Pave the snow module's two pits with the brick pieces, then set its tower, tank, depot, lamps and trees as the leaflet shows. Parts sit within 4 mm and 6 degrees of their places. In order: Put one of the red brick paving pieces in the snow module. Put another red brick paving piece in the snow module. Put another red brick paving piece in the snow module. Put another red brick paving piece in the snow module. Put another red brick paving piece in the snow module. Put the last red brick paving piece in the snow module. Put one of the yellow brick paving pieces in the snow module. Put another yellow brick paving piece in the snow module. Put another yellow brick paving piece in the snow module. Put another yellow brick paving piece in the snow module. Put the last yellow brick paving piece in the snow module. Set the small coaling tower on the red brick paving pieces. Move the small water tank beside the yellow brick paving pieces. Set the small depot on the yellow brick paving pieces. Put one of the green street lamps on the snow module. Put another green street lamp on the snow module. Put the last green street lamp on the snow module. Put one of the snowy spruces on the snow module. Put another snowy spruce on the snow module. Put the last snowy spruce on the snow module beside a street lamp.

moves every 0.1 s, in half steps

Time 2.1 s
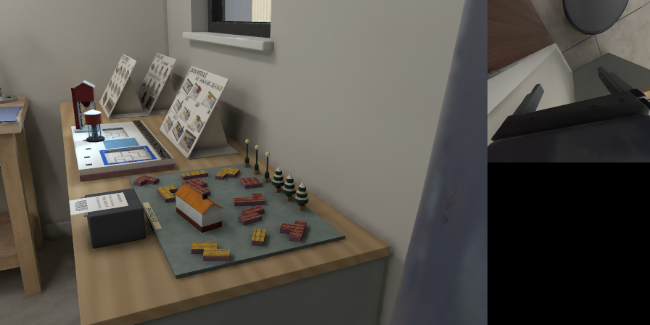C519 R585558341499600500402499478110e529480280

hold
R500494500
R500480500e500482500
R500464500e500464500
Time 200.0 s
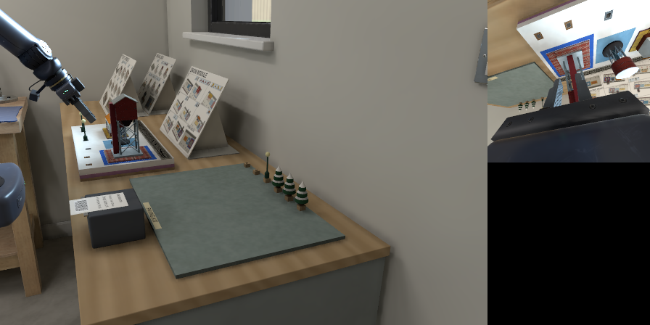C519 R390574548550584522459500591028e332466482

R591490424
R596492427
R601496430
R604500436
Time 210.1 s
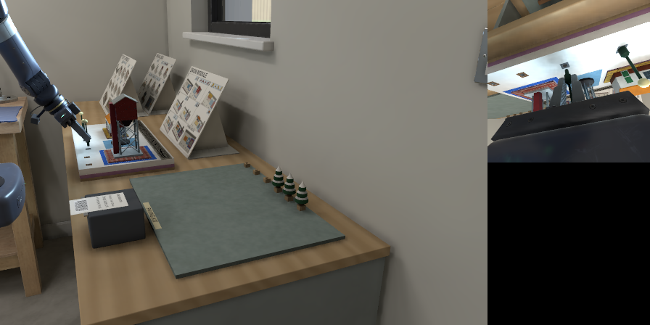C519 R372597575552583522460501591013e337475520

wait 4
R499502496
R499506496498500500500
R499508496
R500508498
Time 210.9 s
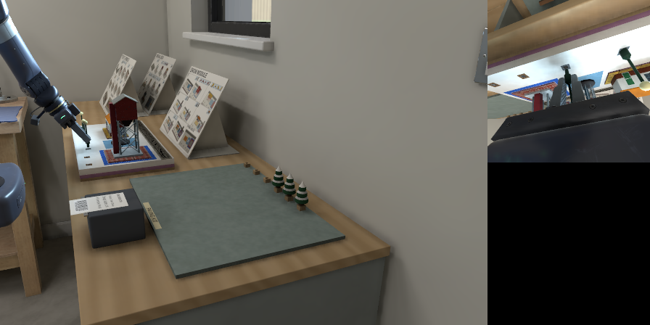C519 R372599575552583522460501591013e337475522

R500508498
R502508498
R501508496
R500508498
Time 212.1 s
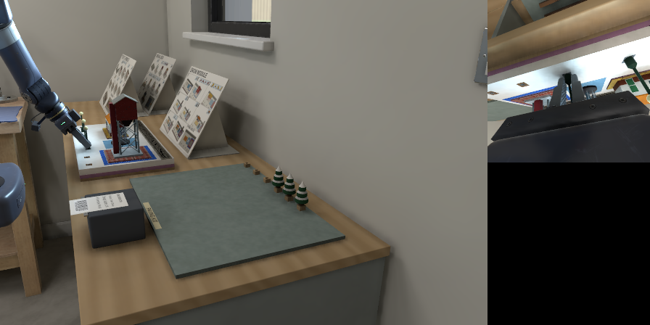C519 R372603575552583522460501591013e337478526

hold
hold
hold
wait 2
R491484494
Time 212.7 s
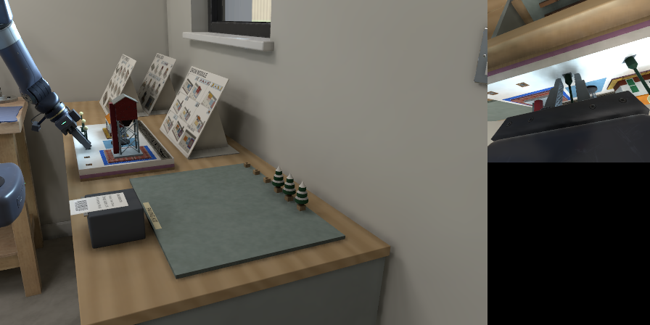C519 R372603575552583521460502591025e337478526

R480466490
R474438481
R476418470500500500520
R497406454
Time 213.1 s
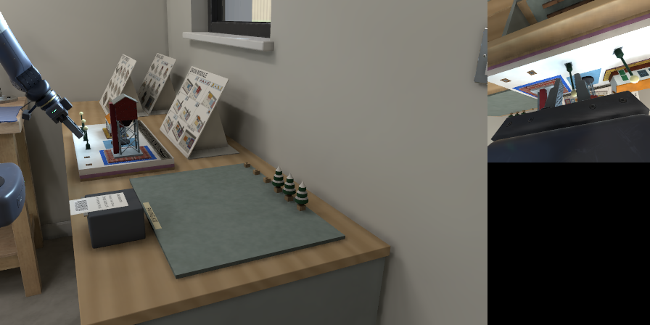C519 R367591571552583522459501591026e334471512

R525402438
R550412429500500498500
R567424424
R581440424501502496500
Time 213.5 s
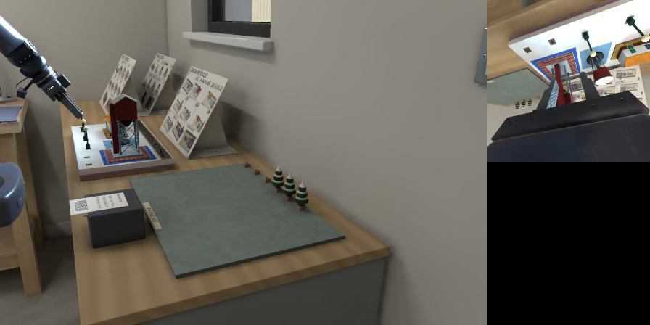C519 R377571557552582523459501591045e332466482

R589452424501502496500
R597462423501500496500
R602474426501500496500
R607484429501502494500
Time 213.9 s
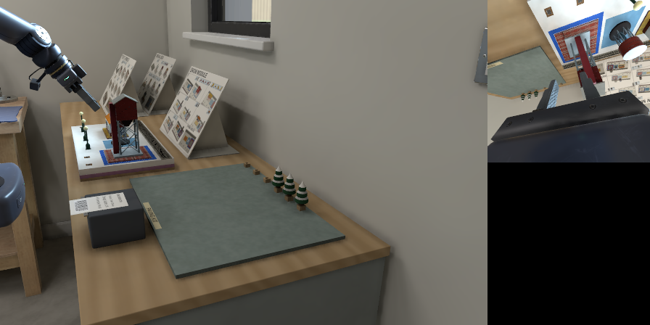C519 R397563541554580525459500591045e324467471

R609490432
R612498434499500496500
R614504436501500496500
R614510438501500494500
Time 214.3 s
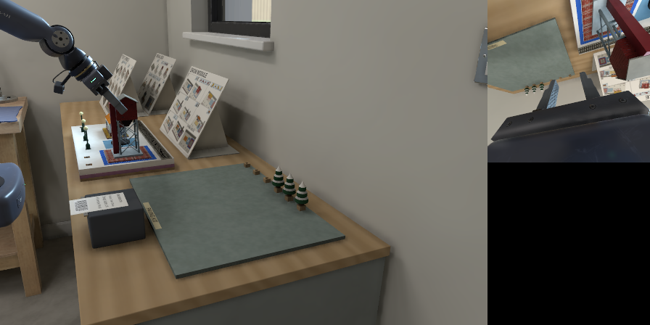C519 R421562527556578526459500591045e328466479

R614516438501500494500
R615520440501502496500
R617524441501502496500
R614528444501500496500
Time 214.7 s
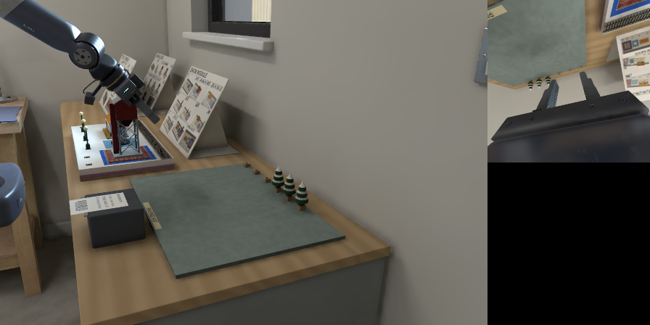C519 R445566515559576526459500591045e347467484

R615532443501500496500
R614534446501502494500
R612536448503502493500
R612538448
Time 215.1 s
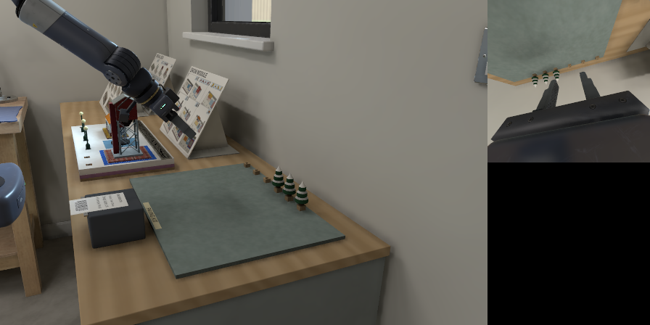C519 R470573503562574527459500591045e369474483

R612540448501500496500
R611540450501500496500
R611542450501500496500
R609544451501500496500
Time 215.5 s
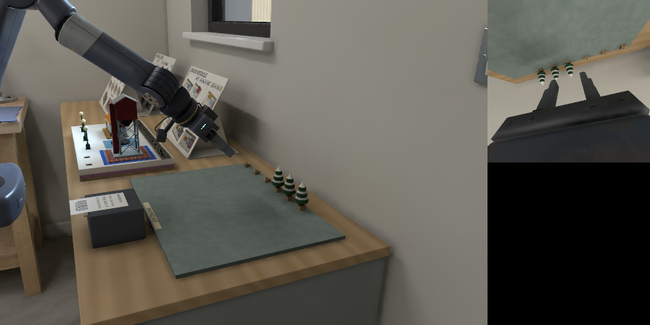C519 R494581492563572529459500591045e390487478

R607546451503502495500
R605546452503502495500
R604548450501502496500
R589544457501502496500
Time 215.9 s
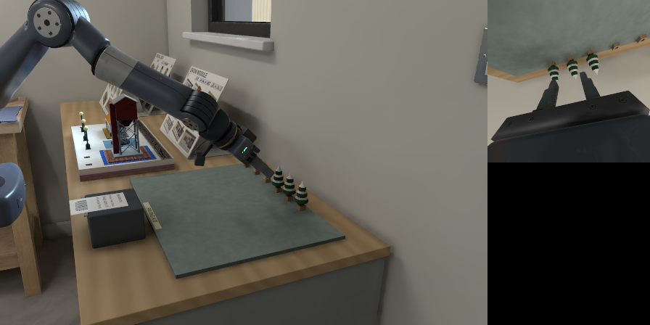C519 R515590483565570530459500591045e407506473

R571538466
R551532478
R532526488
R513514495500500498500
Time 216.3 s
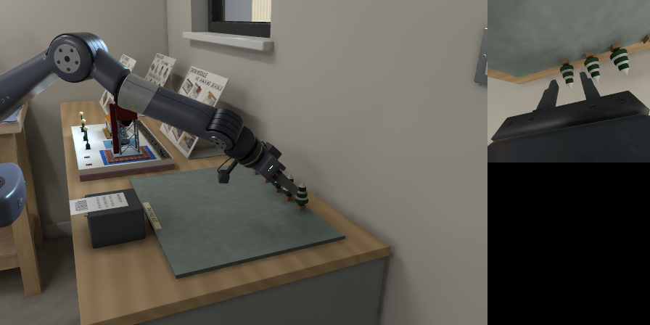C519 R530598477566569530459500591045e415521470

hold
hold
hold
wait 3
R496498501
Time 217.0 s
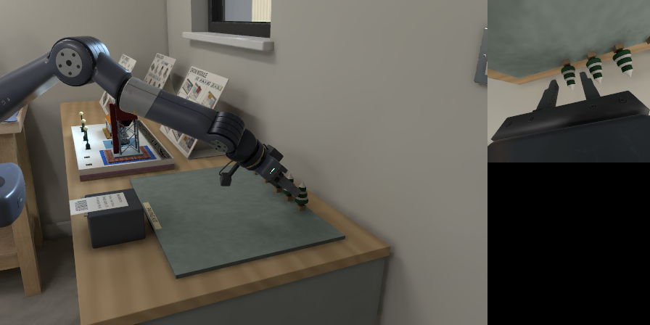C519 R531599477567568530459500591045e415522470

hold
R498498500
hold
hold
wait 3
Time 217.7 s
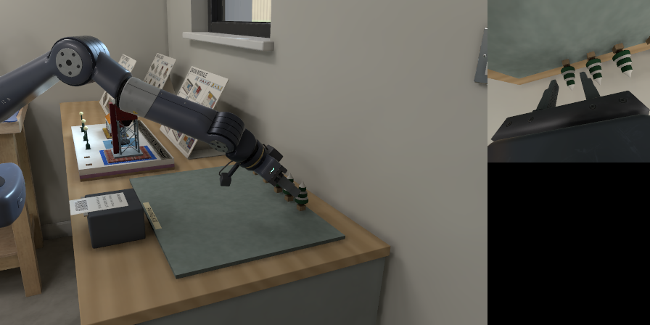C519 R531599477567568530459500591045e415522470

R507506503
R516514507
R520522508
R522522510
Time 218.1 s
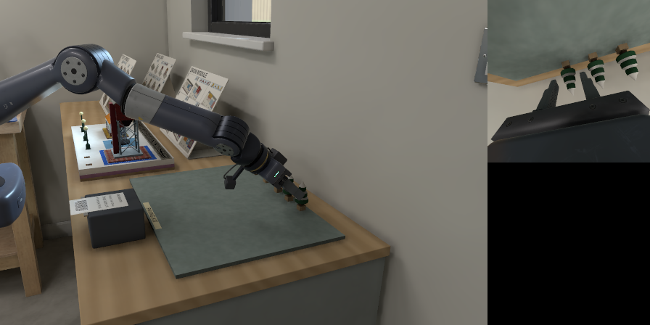C519 R534602478567568530459500591045e417527470

R520520510
R516516509
R511512506
R507508505
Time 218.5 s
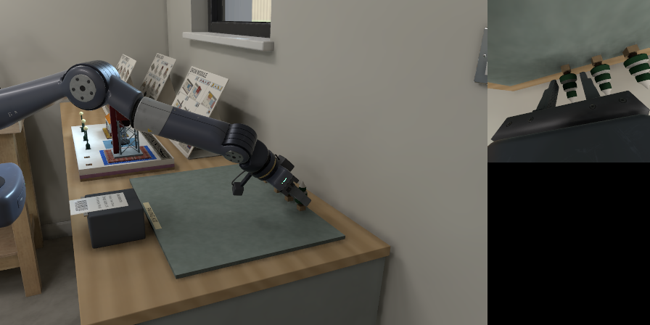C519 R538606480567568530459500591045e420535471

R502502502
hold
hold
hold
R498498500500500500482
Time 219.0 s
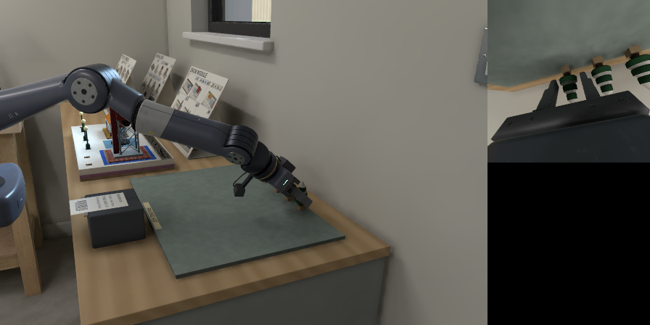C519 R538607480567568530459500591045e420537471

hold
hold
hold
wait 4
R498480498
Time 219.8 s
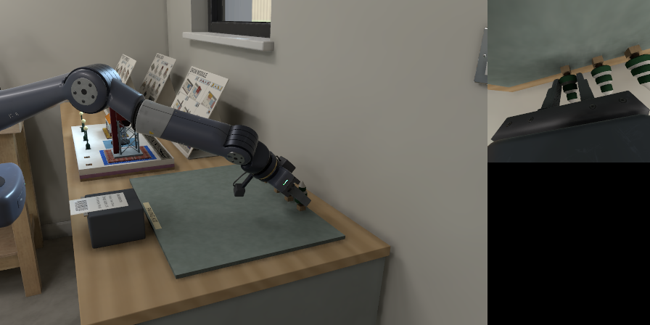C519 R538607480567568530459500591032e420537471

R492460501
R466444513500496500500
R434444527500488500500
R405448538500478500500
